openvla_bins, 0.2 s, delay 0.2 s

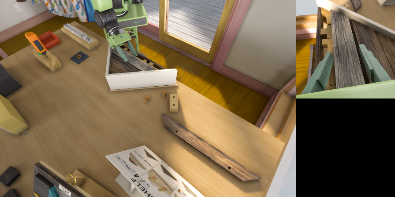R -90 -217 861, 53 84 13, -65 50 -57, 59. Base. Camera 703, -5 -56 -83

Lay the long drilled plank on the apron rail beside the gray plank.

128 128 128 128 128 128 145 128 128 128
